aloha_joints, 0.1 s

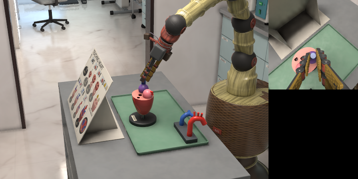R joints -8 14 14 79 -29 66 -98, 691 -29 203, 22 -41 -88, -89 -45 -1, 16. Torso joints 25. Base. Camera 1688 1173 870, -56 -71 -42, -79 62 -1
[-0.141, 0.239, 0.244, 1.384, -0.506, 1.144, -1.711, 0.12, 0.025, 0.000, 0.000, 0.000]

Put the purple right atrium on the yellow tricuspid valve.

[-0.140, 0.237, 0.238, 1.380, -0.500, 1.153, -1.720, 0.07, 0.025, 0.000, 0.000, 0.000]
